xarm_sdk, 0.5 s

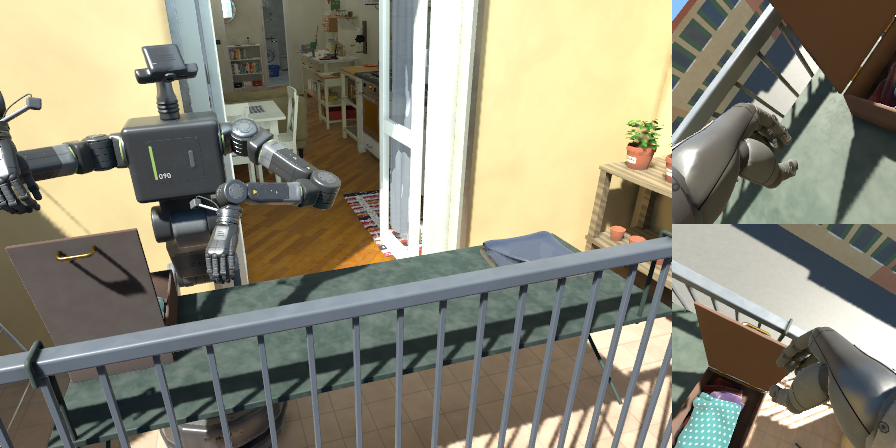R 484 -270 1262, -21 24 -95, 98 0 -22, 27, tips 15 26 124, 21 68 125, 4 68 125, -13 69 122, -28 70 109. L 437 93 975, -1 0 -100, -91 42 0, 21, tips 15 -29 124, 21 -65 125, 4 -65 125, -12 -65 122, -27 -67 109. Base. Camera 1588 142 1623, -88 21 -42, 25 97 -4
right.set_servo_cartesian([484.0, -270.0, 1262.2, -167.1, -13.4, 87.1])
right.set_gripper_position(238)
right.move_thumb(15.0, 25.9, 124.2)
right.move_index(21.3, 67.8, 125.3)
right.move_middle(3.8, 67.7, 125.4)
right.move_ring(-12.6, 68.9, 122.0)
right.move_little(-27.9, 70.1, 109.0)
left.set_servo_cartesian([436.8, 92.7, 975.5, 179.7, -0.4, -115.0])
left.set_gripper_position(187)
left.move_thumb(15.1, -28.6, 124.0)
left.move_index(21.2, -64.9, 124.9)
left.move_middle(4.1, -64.5, 125.1)
left.move_ring(-12.0, -64.9, 121.9)
left.move_little(-27.3, -66.8, 109.5)
base.move(0.0, 0.0, 0.0)

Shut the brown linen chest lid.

right.set_servo_cartesian([479.5, -269.6, 1264.3, -167.4, -13.3, 87.1])
right.set_gripper_position(237)
right.move_thumb(15.2, 25.8, 124.2)
right.move_middle(3.8, 67.8, 125.4)
right.move_little(-27.9, 70.3, 109.0)
left.set_servo_cartesian([433.2, 92.9, 977.1, 179.9, -0.3, -115.0])
left.set_gripper_position(190)
left.move_thumb(15.1, -28.7, 124.1)
left.move_index(21.1, -65.7, 124.8)
left.move_middle(4.4, -64.5, 124.9)
left.move_ring(-12.0, -64.9, 121.8)
left.move_little(-27.2, -66.9, 109.5)
base.move(30.1, 21.1, 5.7)
